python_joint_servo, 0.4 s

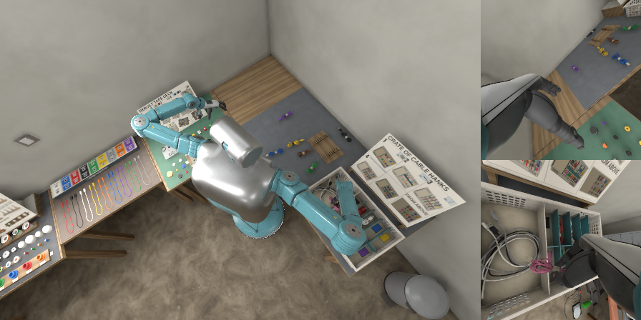R joints 64 120 -97 135 66 -68 100, 137 -485 172, -25 40 -88, 10 -90 -43, 3, tips 15 33 124, 16 56 126, 7 45 62. L joints 44 107 -45 133 99 -41 -4, 348 345 308, 0 0 -100, -83 56 0, 96, tips 15 12 123, 21 -106 124, 4 -106 125. Torso joints 375. Base. Camera -209 -330 1450, 27 32 -91, 45 -88 -17
right.servo_j([1.123, 2.100, -1.690, 2.356, 1.148, -1.192, 1.747])
right.gripper.move(0.003)
right.move_thumb(0.015, 0.033, 0.124)
right.move_index(0.016, 0.056, 0.126)
right.move_middle(0.007, 0.045, 0.062)
left.servo_j([0.765, 1.861, -0.780, 2.329, 1.722, -0.717, -0.063])
left.gripper.move(0.096)
left.move_thumb(0.015, 0.012, 0.123)
left.move_index(0.021, -0.106, 0.124)
left.move_middle(0.004, -0.106, 0.125)
torso.move(0.375)
base.move(0.000, 0.000, 0.000)

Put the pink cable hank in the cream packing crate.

right.servo_j([1.144, 2.068, -1.805, 2.360, 1.034, -1.377, 2.362])
right.gripper.move(0.000)
right.move_thumb(0.017, 0.043, 0.121)
right.move_index(0.018, 0.046, 0.122)
right.move_middle(0.007, 0.045, 0.063)
left.servo_j([0.764, 1.858, -0.779, 2.327, 1.720, -0.719, -0.061])
